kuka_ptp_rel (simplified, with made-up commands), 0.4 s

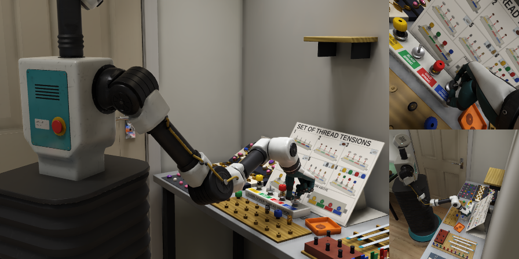R joints 24 25 79 16 -66 11, 558 -432 52, 1 0 -100, 97 -26 1, 14, tips 17 26 107, 17 66 107, 7 44 70, -10 41 62, -21 40 56. Torso joints 422. Base. Camera -954 -917 617, 85 49 -20, 50 -87 -1

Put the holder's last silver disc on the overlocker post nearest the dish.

PTP_REL {A1 -0.11, A2 -0.45, A3 -1.14, A4 -0.33, A5 1.23, A6 -0.23}
GRIP(12.5)
